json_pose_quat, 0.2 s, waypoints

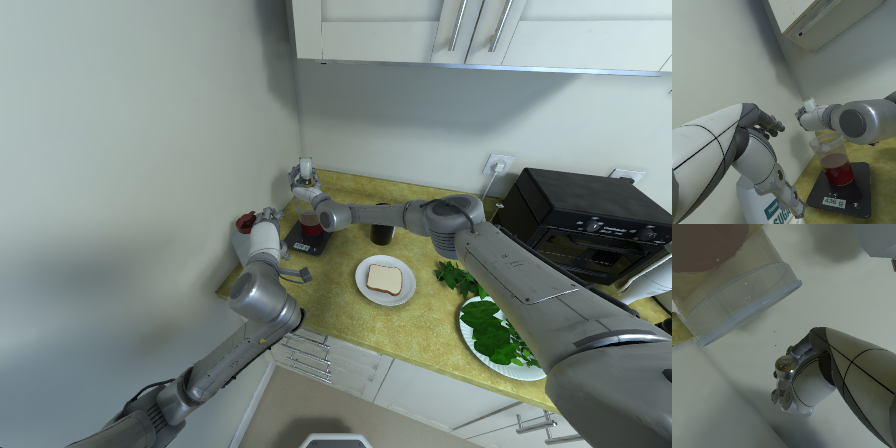R 859 105 264, 94 -2 35, 8 99 -14, 20, tips 15 30 133, 25 60 134, 7 71 134, -11 72 130. L 575 144 228, 71 -6 -70, -69 -28 -67, 104, tips 9 10 133, 25 -112 135, 6 -113 135, -11 -113 131. Base. Head 0 41. Camera 140 0 654, 75 0 -66, 0 -100 0
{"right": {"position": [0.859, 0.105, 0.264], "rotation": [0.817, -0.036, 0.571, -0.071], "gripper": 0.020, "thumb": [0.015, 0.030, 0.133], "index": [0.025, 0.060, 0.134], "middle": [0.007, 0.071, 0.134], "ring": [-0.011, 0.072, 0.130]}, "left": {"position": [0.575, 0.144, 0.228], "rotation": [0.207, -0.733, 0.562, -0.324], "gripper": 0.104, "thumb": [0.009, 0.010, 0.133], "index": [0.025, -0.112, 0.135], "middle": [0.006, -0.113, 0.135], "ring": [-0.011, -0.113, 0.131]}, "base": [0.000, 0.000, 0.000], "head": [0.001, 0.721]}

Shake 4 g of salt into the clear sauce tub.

{"right": {"position": [0.859, 0.105, 0.239], "rotation": [0.817, -0.035, 0.570, -0.072], "gripper": 0.006, "thumb": [0.005, 0.057, 0.123], "index": [0.024, 0.055, 0.133], "middle": [0.006, 0.056, 0.128], "ring": [-0.011, 0.064, 0.129]}, "left": {"position": [0.576, 0.144, 0.227], "rotation": [0.206, -0.729, 0.565, -0.325]}, "base": [0.000, 0.001, -0.001]}
